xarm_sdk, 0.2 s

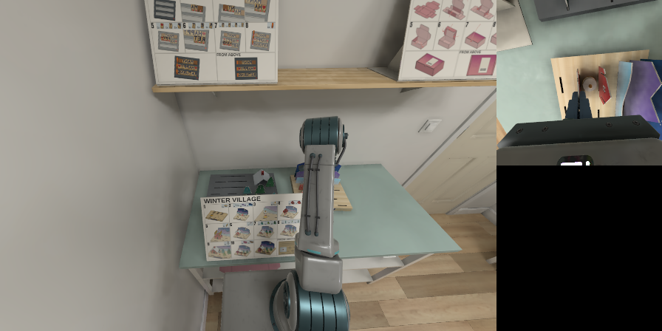R 558 -224 107, 1 1 -100, 100 -8 1, 1. Base. Head -3 43. Camera 6 146 810, 73 -4 -68, -5 -100 0
arm.set_servo_cartesian([557.9, -223.8, 107.1, 179.5, -0.7, 85.3])
arm.set_gripper_position(11)
base.move(0.0, 0.0, 0.0)
head.move(-2.8, 43.0)

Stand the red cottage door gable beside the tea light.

arm.set_servo_cartesian([558.2, -223.7, 99.9, 179.5, -0.8, 85.2])
arm.set_gripper_position(4)
